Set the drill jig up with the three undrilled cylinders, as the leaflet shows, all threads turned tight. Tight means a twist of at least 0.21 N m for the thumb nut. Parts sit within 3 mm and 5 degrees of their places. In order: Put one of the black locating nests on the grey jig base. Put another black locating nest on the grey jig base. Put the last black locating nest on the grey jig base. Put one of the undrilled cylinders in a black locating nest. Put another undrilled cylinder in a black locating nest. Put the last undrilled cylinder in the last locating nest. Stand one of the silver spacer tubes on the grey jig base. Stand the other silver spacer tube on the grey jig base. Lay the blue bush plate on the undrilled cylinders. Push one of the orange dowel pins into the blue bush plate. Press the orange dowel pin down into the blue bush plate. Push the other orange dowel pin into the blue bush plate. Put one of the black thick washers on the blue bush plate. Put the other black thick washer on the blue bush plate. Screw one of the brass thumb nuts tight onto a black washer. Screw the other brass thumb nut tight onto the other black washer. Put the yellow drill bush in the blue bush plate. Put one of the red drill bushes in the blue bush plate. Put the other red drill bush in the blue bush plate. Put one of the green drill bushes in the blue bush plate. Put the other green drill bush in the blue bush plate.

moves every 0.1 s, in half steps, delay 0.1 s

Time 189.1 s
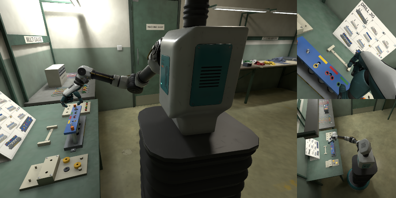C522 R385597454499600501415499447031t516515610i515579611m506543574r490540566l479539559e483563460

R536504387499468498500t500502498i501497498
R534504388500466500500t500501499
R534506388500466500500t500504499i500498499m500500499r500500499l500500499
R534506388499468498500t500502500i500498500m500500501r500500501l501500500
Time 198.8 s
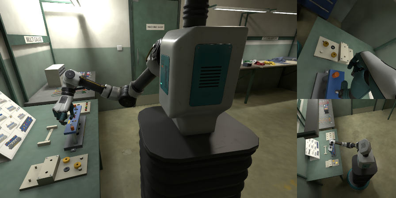C522 R398603413495600501492501400021t516522607i517572608m506543573r490540565l478539559e474574438

R533542399500500513500
R534542401500502513500
R532542402500502513500
R532544402502500513500
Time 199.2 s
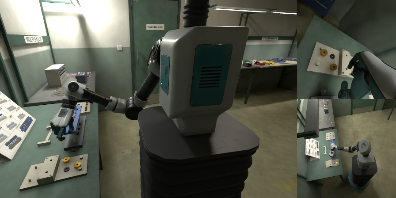C522 R404611394486599501492500400021t516522606i517573608m506543574r490540566l479539559e483586424

R532546402502500513500
R528552413502500513500
R525556428501500511500
R516556456500500509500
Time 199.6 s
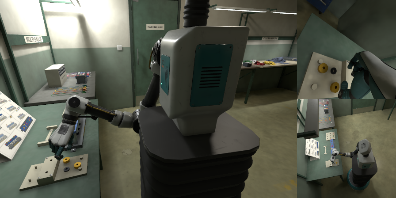C522 R409621376478598502491500400021t516522606i517573608m506543574r490540566l479539559e493593404

R508550480500500504500
R503532496
hold
R501500497
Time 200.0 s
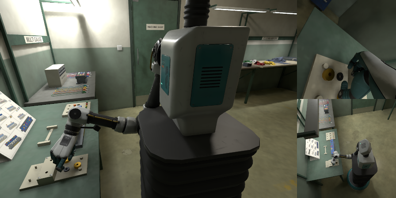C522 R410630372475597502491500400021t516522606i517573608m506543574r490540566l479539559e498594398

hold
hold
hold
R498504501t500501500i500499500
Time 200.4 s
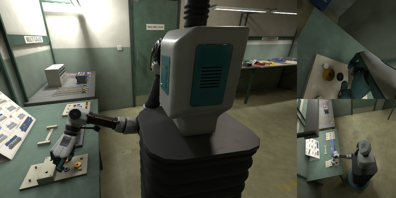C522 R410630372475597502491500400021t516522606i517573608m506543574r490540566l479539559e499594397

R496512500
R496516500
R495516498
R497516499
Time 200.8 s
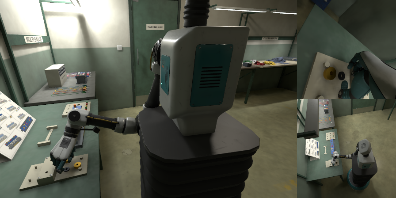C522 R410633372476597502491500400020t516522606i517572608m506543574r490540566l479539559e498594398

R501514497
R501510497
R501506497
R502502499
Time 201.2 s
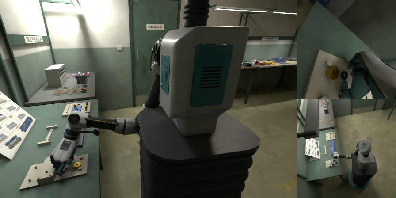C522 R409636372476597502491500400020t516523606i517572608m506543574r490540566l479539559e498594398

hold
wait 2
R501498497
R501500497
R501502497
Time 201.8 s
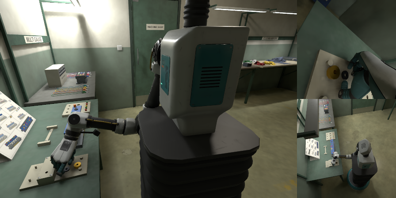C522 R409636372475597502491500400020t516523606i517572608m506543574r490540566l479539559e498594398

R501502497
R501504497
R501504497
R502504499
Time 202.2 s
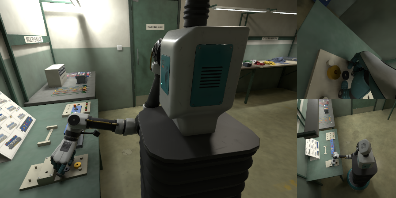C522 R409637372475597502491500400020t516523606i517572608m506543574r490540566l479539559e498594398

R502496499
hold
hold
hold
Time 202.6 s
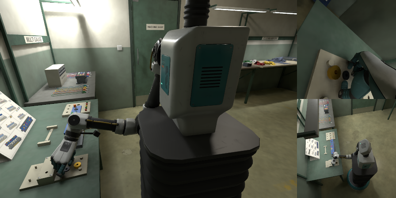C522 R409637372475597502491500400020t516523606i517572608m506543574r490540566l479539559e498594398

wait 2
Rt501504500i501495500
hold
Ri501495500
Rt500502500i500495500
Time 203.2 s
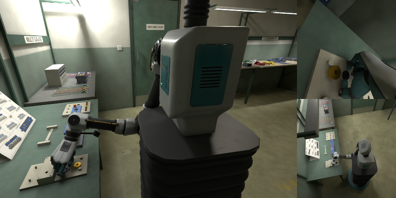C522 R409637372475597502491500400014t517526606i518567608m506543574r490540566l479539559e498594398

Rt500502500i500495500
Rt500502500i500495500
Rt500503500i500495500
Rt500500499i500499499
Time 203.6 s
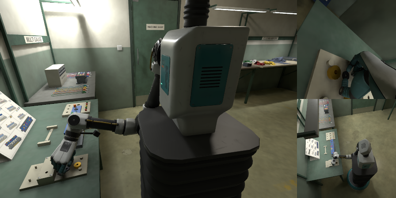C522 R409637372475597502491500400010t517528607i518562608m506543574r490540566l479539559e498594398

R502500499t501503499i501497498m500500498r500501498l500500498
Rm500500497r500500497l501500497
Rt501504499i501496499m500500497r500500497
R501502497t500503498i501495498m500500497r500500497l501501497
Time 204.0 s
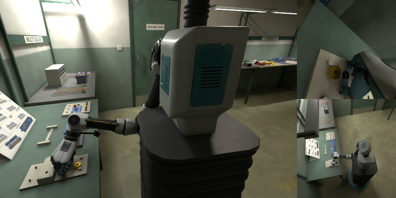C522 R409637372475597502491500400009t518529607i518563608m506543572r490540563l479539557e498594398

R501502497m500500497r500500497
Rm500500497r500500497l500500498
R502500499t500502499m500500497r500501497l500500498
hold
Rm500501498l500501499
